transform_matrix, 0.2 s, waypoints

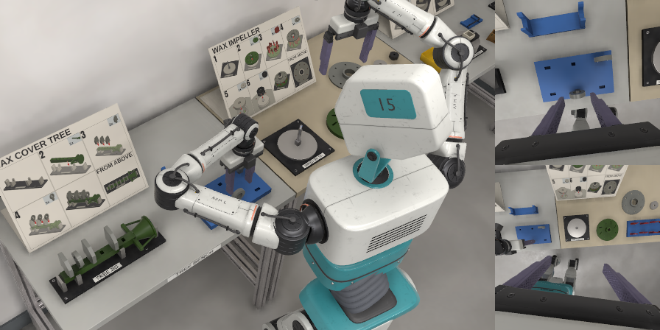R 435 -146 467, 0 0 -100, 0 -100 0, 128. L 404 181 112, 0 0 -100, 22 -98 0, 64. Base. Camera -619 803 1631, 54 -34 -77, -46 -89 7
right matrix: 1.000 0.000 0.000 0.435 0.000 -1.000 -0.001 -0.146 0.000 0.001 -1.000 0.467; gripper: 0.128
left matrix: 0.976 0.218 -0.001 0.404 0.218 -0.976 -0.002 0.181 -0.001 0.002 -1.000 0.112; gripper: 0.064
base: 0.000 0.000 0.000

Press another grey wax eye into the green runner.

right matrix: 1.000 0.000 0.000 0.435 0.000 -1.000 0.000 -0.147 0.000 0.000 -1.000 0.467
left matrix: 0.976 0.216 0.002 0.404 0.216 -0.976 -0.005 0.182 0.001 0.005 -1.000 0.106
